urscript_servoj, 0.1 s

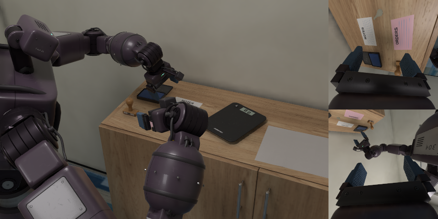R joints 39 57 8 127 -55 82 -34, 470 -204 334, -15 89 -43, -99 -15 3, 94. L joints 66 59 -46 119 -124 100 -1, 616 214 149, 31 14 -94, -85 -39 -34, 94. Torso joints 178. Camera 232 -1045 940, 24 79 -56, 95 -32 -5
servoj([0.6847, 0.9897, 0.1337, 2.2234, -0.9679, 1.4353, -0.5878]) # right
rq_move(0) # right
servoj([1.1521, 1.0375, -0.8011, 2.0766, -2.1595, 1.7436, -0.0167]) # left
rq_move(0) # left
set_torso([0.178])

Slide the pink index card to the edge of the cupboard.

servoj([0.6685, 0.9502, 0.0844, 2.2675, -1.1074, 1.4006, -0.6814]) # right
rq_move(109) # right
servoj([1.0989, 1.0166, -0.8464, 2.0492, -2.2365, 1.6795, -0.0186]) # left
rq_move(109) # left
